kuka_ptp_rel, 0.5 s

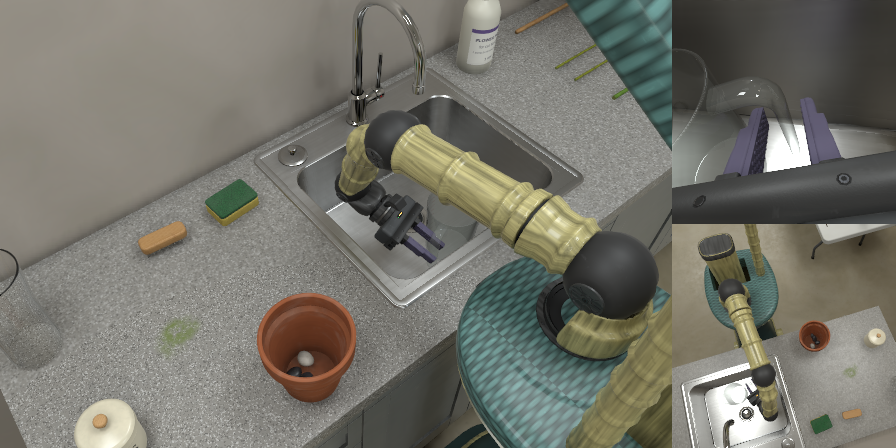R joints -6 88 -11 69 -9 84 -15, 421 -78 832, -84 -33 -44, -35 94 -3, 30. Torso joints 812. Camera -103 558 1911, 51 -37 -78, -61 -79 -2

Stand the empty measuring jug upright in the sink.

PTP_REL {A1 -1.02, A2 -8.18, A3 -0.18, A4 0.57, A5 -0.48, A6 7.39, A7 -1.47}
GRIP(70.3)
